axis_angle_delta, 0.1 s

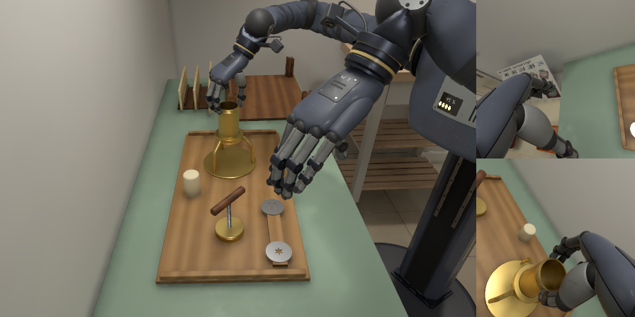R 490 -399 205, 1 -1 -100, 100 1 1, 52, tips 16 11 124, 24 77 126, 6 78 126, -10 43 56, -22 42 51. L 609 57 340, 0 0 -100, -100 0 0, 96, tips 15 12 123, 21 -106 124, 4 -106 125, -13 -107 122, -28 -104 102. Base. Camera 882 332 622, -41 -71 -58, -86 51 -1

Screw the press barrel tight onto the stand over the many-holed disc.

right position: -0.4 -0.1 0.0; rotation: 0.20 0.24 -0.95 1.7; gripper: 5.6; thumb: 0.2 -0.3 0.0; index: 0.0 0.3 0.0; middle: 0.0 0.2 0.0; ring: 0.0 0.0 0.0; little: 0.1 -0.1 0.0
left position: -0.1 -0.1 0.1; rotation: 0.20 -0.97 -0.09 0.1
